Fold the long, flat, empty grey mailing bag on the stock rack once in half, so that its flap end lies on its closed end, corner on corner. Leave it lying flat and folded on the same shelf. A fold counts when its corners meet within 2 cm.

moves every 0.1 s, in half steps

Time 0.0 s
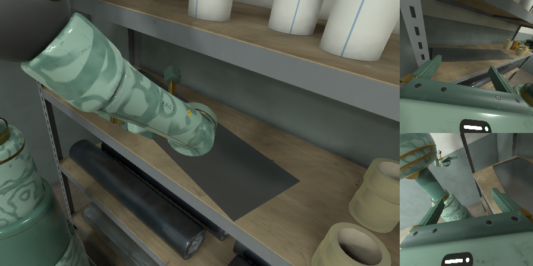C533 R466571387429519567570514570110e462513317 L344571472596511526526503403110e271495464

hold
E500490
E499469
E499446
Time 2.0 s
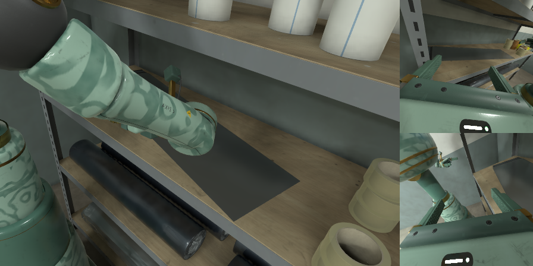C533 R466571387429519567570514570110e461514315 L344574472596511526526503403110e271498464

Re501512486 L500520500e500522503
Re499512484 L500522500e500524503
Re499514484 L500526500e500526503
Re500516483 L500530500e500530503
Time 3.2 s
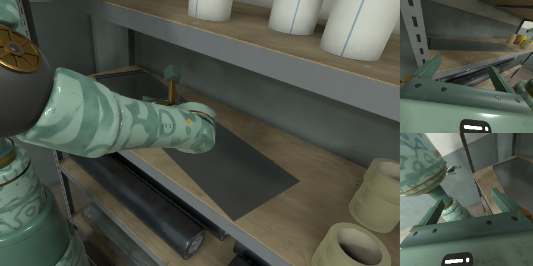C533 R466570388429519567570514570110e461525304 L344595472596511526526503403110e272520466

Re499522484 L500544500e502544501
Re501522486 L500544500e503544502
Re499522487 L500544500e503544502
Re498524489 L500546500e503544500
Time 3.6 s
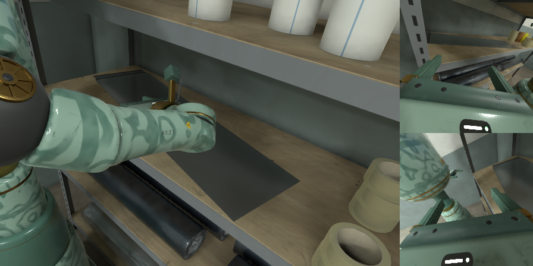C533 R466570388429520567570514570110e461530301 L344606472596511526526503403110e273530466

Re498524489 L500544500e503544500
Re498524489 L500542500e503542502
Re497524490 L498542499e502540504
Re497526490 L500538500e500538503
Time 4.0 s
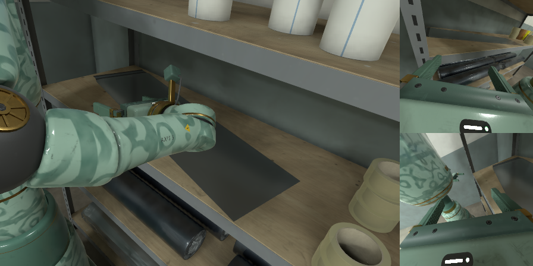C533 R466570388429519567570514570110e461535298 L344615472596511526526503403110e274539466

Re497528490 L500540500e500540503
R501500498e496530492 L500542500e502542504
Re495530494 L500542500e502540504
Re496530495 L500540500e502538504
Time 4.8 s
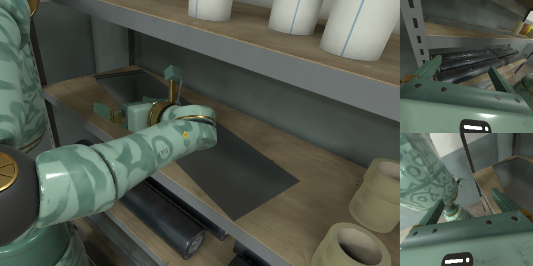C533 R466570387429519567570514570110e459549296 L344633472596511526526503403110e274557468

Re496532499 L500530500e501532508
Re497528500 L500528500e501528506
Re497524500 L500526500e503526502
R500502500e497520500 L500524500e503524502
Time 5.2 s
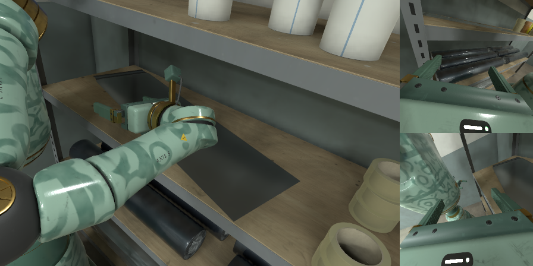C533 R466570387429519567570514570110e458555295 L344638472596511526526503403110e275563469

Re500518500 L500520500e502520501
Re500516500 L500518500e500518503
L500514500e502514504
L500510500e502510501
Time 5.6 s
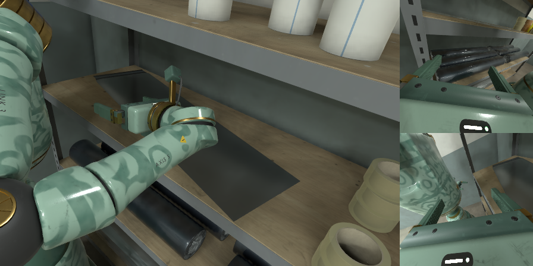C533 R466571387429519567570514570110e458558295 L344643472596511526526503403110e275567470

L500508500e502508501
R500502500 L498506499
hold
L500502500
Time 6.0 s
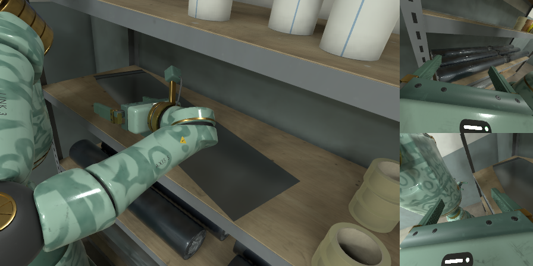C533 R466571387429519567570514570110e458559295 L344644472596511526526503403110e275568470

hold
hold
R502500501
R507500510502504504500
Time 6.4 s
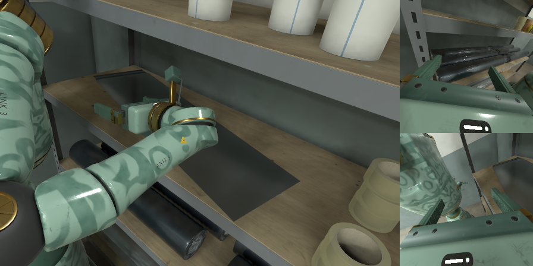C533 R466571388429519567570514570110e458559296 L344644472596511526526503403110e275568470

R518502523503510510500
R534502542506518516500
R549502558509526521497
R560504570510532527500
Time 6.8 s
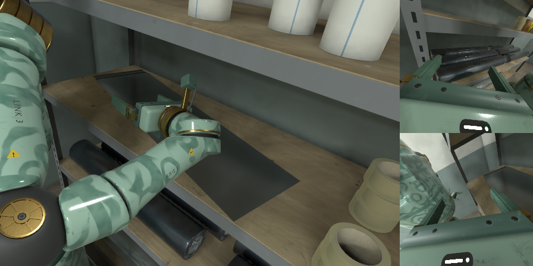C533 R473571396436508576576519562107e461564299 L344644472596511526526503403110e275568470

R566504580511536530500
R568504584511538530500
R566504587509540531496
R563504587509542531500
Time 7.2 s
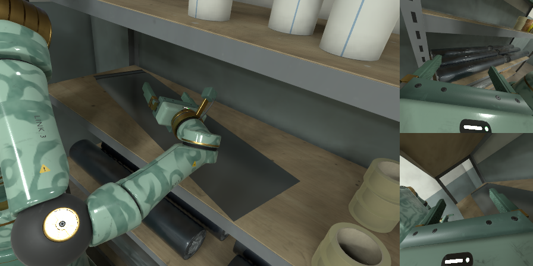C533 R489572416463487592585536539103e463576309 L344644472596511526526503403110e275568470

R557504588511544530500
R548506591510548524500
R536508590506550519495e474554553
R516514588502552514500e472546546
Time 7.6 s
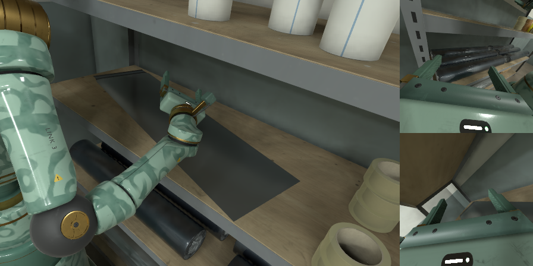C533 R498574436499478597587548512098e459590321 L344644472596511526526503403110e275568470

R496522581497554508496
R475532568488552499500
R459540554481550492497
R451552541471544489500e539492518
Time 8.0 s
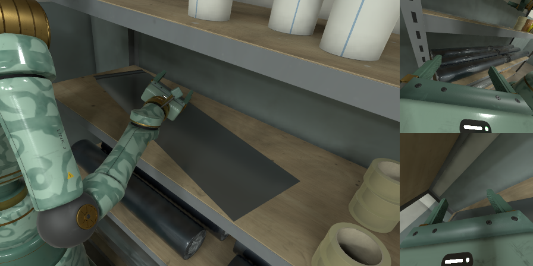C533 R492582450535486593585546475091e457595328 L344644472596511526526503403110e275568470

R449564533463536490497e535500533
R458576531452530495500
R468576534447526499497
R482572542444522506500
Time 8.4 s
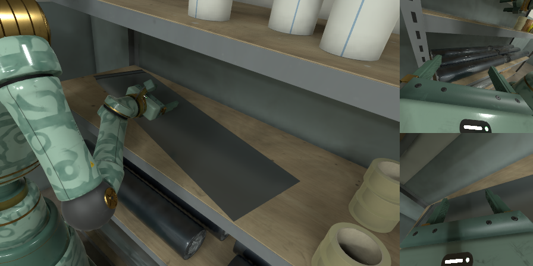C533 R484597458554516582577528443085e461597339 L344644472596511526526503403110e275568470

R498566548443520513500
R511554553443518518500
R521544557443516521496
R525532555448516521500
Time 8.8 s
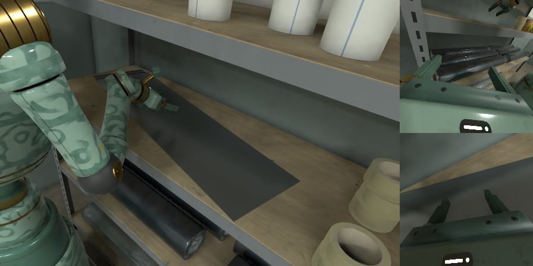C533 R486608468559550563567513427081e457603365 L344644472596511526526503403110e275568470

R524524549456514520500
R519516536468510514500
R514508522480506508500
R507502507
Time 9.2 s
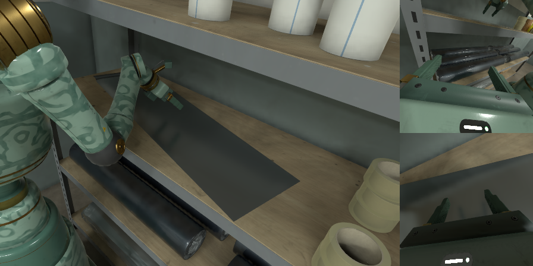C533 R491612477557570543560500420081e454601386 L344644472596511526526503403110e275568470

R502500501498502503500
hold
R500500500500500500500
hold
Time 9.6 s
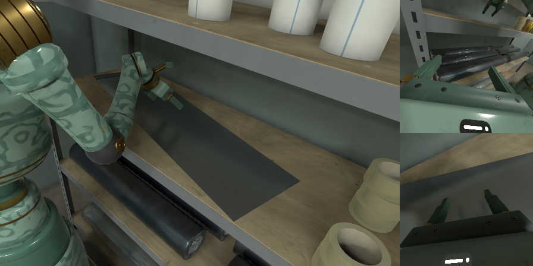C533 R490612477556571542560500420081e453600387 L344644472596511526526503403110e275568470

R501510498
R501522498
R500538500
R500548500
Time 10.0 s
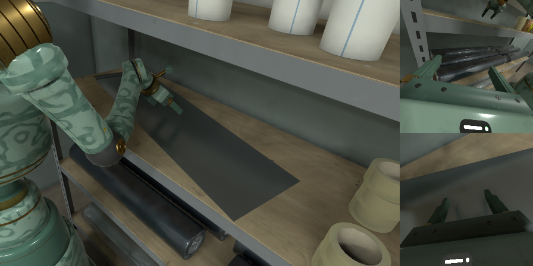C533 R491618477556571542560500420081e454601385 L344644472596511526526503403110e275568470

R501542498
R500532500
R500520500
R500510500
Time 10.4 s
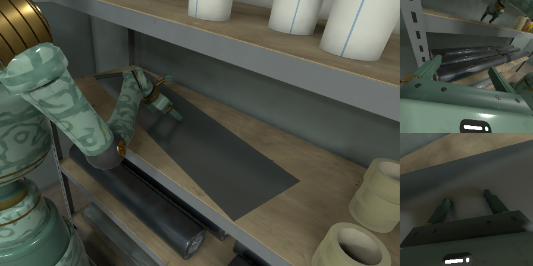C533 R491624477557571543560500420081e455601383 L344644472596511526526503403110e275568470

R498508499500500500497
hold
R500508500499500502490
hold
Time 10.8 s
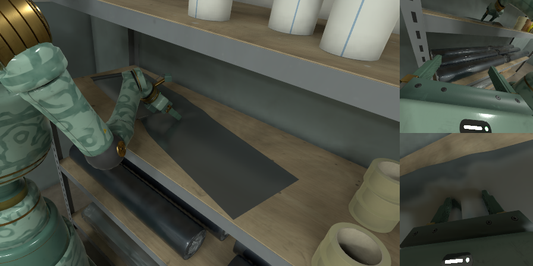C533 R491624477557570543560500420070e455601383 L344644472596511526526503403110e275568470

R501508498499500502510
hold
hold
hold
R500508497499498502500
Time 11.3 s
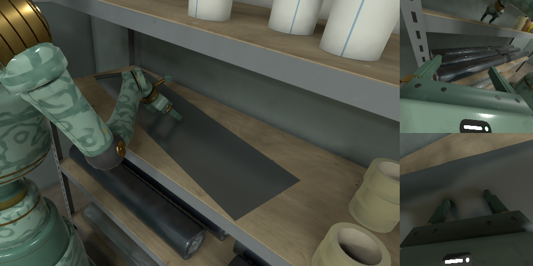C533 R491624477557570543560500420080e455601383 L344644472596511526526503403110e275568470

R498508496499494502500
R494508491499490502500
R492510487498488503500
R491510486498486503500
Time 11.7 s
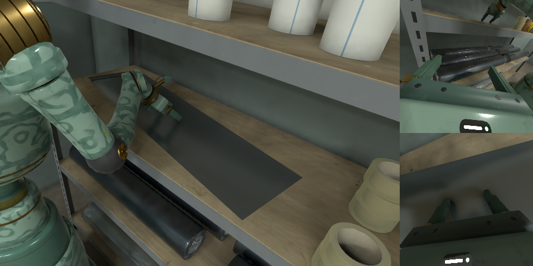C533 R490624476555570546564500423080e457601380 L344644472596511526526503403110e275568470

R489510485499484502500e505504472
R489510485499484502500e507502470
R489510485498484503500
R489510485498484503500
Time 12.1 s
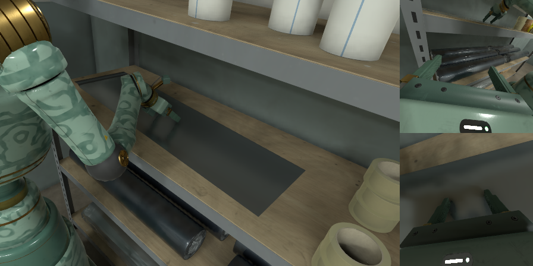C533 R487623473549570552573500432080e459601374 L344644472596511526526503403110e275568470

R489510485499484502500
R490510483499484502500
R487510483498484503500
R487510483496484502500
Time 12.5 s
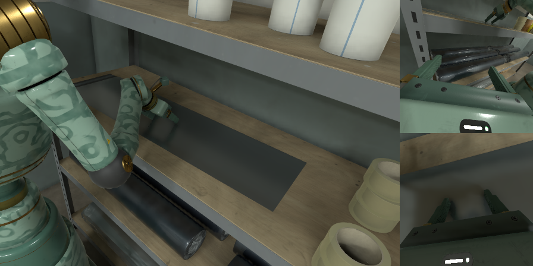C533 R486623470543570557580500440080e463600367 L344644472596511526526503403110e275568470

R487510483498484503500
R489510485498484503500
R489510485497484500500
R489510485499486502500
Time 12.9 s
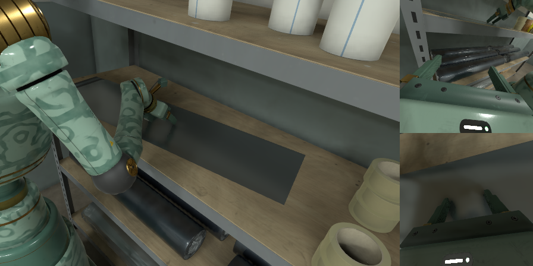C533 R483623467536570562586500449080e467599362 L344644472596511526526503403110e275568470

R489510485498486503500
R491510489496488502500
R494510491
hold
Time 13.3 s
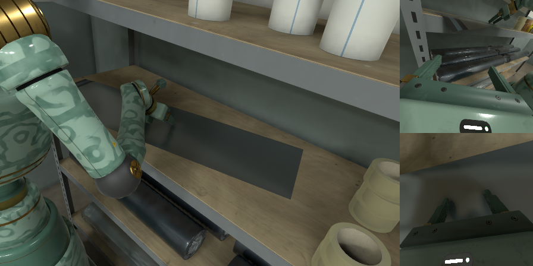C533 R481623465531570565590500457080e469597358 L344644472596511526526503403110e275568470

hold
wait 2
R498506499
R498492499497498500500
R496478499497496500500
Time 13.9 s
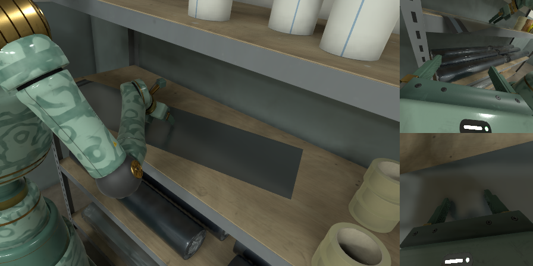C533 R481623464530571564591500458080e470597358 L344644472596511526526503403110e275568470

R489464502498492499500
R476460502496486495504e507496510
R463468503494476491500e509496511
R453478503493470490500e512494511
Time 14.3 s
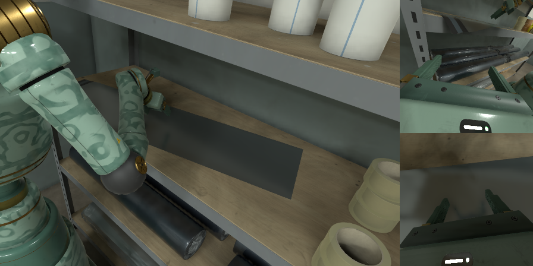C533 R475615465524572565596494471084e472596360 L344644472596511526526503403110e275568470

R450480504492468487500e512492514
R449480505492468487505
R449480505491468489500
R450484504491468489500
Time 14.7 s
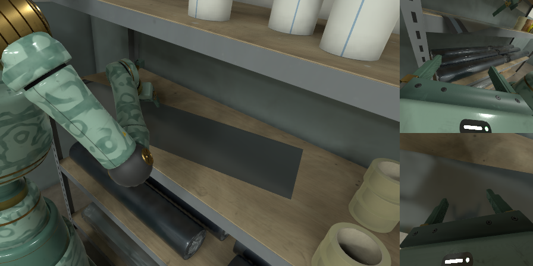C533 R465611466517574566598484492089e474594364 L344644472596511526526503403110e275568470

R449486503494466488500
R446488503494466488505
R445492505495468489500
R445494505497468488500e496500522
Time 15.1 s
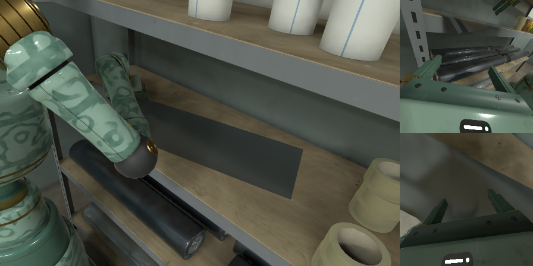C533 R453609467507575565595476518094e476592369 L344644472596511526526503403110e275568470

R443496503497466488500e495500524
R443496503495466489505e498498526
R443496503495466489500
R443496503497466488500
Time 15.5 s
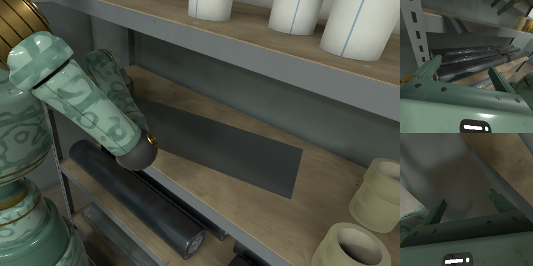C533 R439608468497578563583467545099e475592375 L344644472596511526526503403110e275568470

R443500503497468488500
R443504503497468488505
R439506503498466489500
R439510503498466489500e505482538
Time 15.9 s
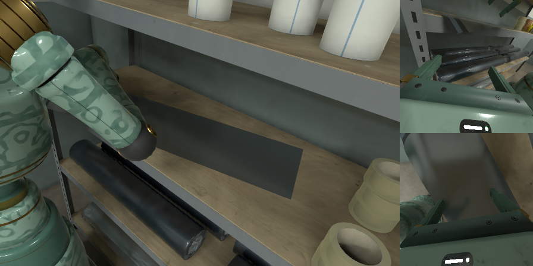C533 R426609469489579560566461564104e474591382 L344644472596511526526503403110e275568470

R436512503499466487500e518468547
R438516504499468487505e520460554
R439516503500468490500e515458558
R442514502500468490500e511458557
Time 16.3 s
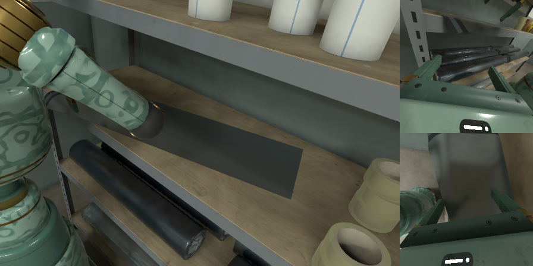C533 R413612470482581556544456578109e477583393 L344644472596511526526503403110e275568470

R453510500499474492500e503466547
R470506501498484496500e501478530
R486502499498492499500
hold
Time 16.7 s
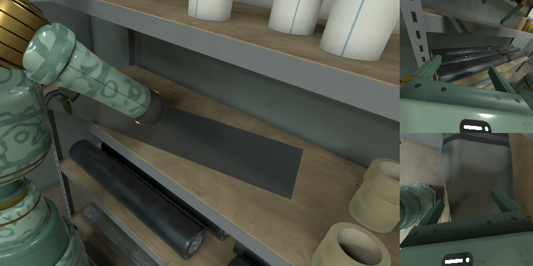C533 R407614470479582553534455583109e478578401 L344644472596511526526503403110e275568470

hold
R496510502e503492507
R491526506e504484515
R487542511e499482522
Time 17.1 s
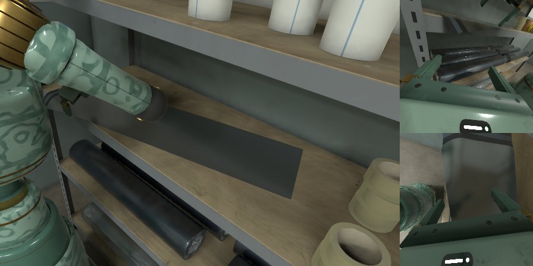C533 R406616471479582553534455583109e478577402 L344644472596511526526503403110e275568470

R482554514501498498500e492484529
R474550523503498500500e482482539
R466536530504498498500e473476547
R459522537507496497500e465470556
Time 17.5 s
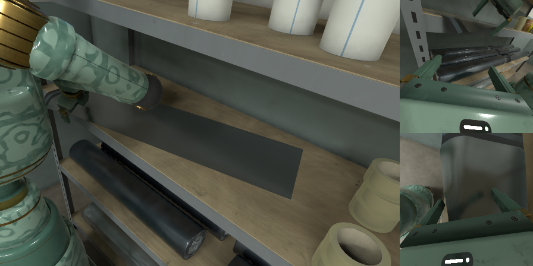C533 R400627476479581554533453582109e474573410 L344644472596511526526503403110e275568470

R454512540508494496500e458466561
R451506541508494496500e454464560
R452504542510494497500e449464554
R455504539510496497500e450480538
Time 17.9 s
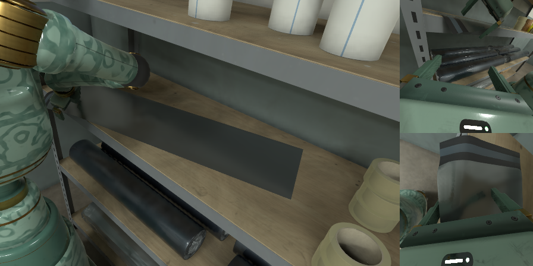C533 R389629487479578559527446580109e464565423 L344644472596511526526503403110e275568470

R457502533508496496500e452500525
R459502530508496496500
R461502531509496494500
R459502530508496496500
